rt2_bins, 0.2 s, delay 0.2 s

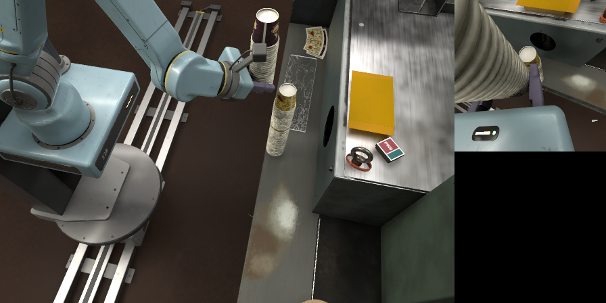R 585 65 301, 77 43 -48, 49 -87 0, 51. Camera 611 -383 813, -12 48 -87, 98 22 -2

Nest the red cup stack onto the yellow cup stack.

0 130 128 128 128 128 128 91
